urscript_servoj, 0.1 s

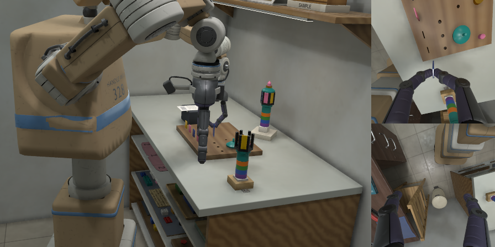R joints 135 40 -106 123 -83 35 81, 313 -264 353, 0 0 -100, 0 100 0, 126, tips 0 -74 146, 0 74 147. L joints 103 55 -119 90 -71 7 -51, 395 436 150, 0 0 -100, 100 8 0, 0, tips 0 8 145, 0 -6 146. Torso joints 537. Base. Camera 269 -1119 701, 1 94 -34, 100 1 5
servoj([2.3512, 0.6990, -1.8490, 2.1546, -1.4498, 0.6074, 1.4109]) # right
rq_move(0) # right
set_thumb([0.000, -0.074, 0.146]) # right
set_index([0.000, 0.074, 0.147]) # right
servoj([1.7988, 0.9560, -2.0721, 1.5646, -1.2408, 0.1211, -0.8891]) # left
rq_move(255) # left
set_thumb([0.000, 0.008, 0.145]) # left
set_index([0.000, -0.006, 0.146]) # left
set_torso([0.537])
set_base([0.000, 0.000, 0.0000])

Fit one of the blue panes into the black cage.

servoj([2.3505, 0.7007, -1.8486, 2.1575, -1.4485, 0.6059, 1.4129]) # right
servoj([1.8539, 0.8394, -2.0517, 1.5686, -1.2879, 0.1765, -0.8931]) # left
set_thumb([0.000, -0.003, 0.140]) # left
set_index([0.000, 0.011, 0.137]) # left
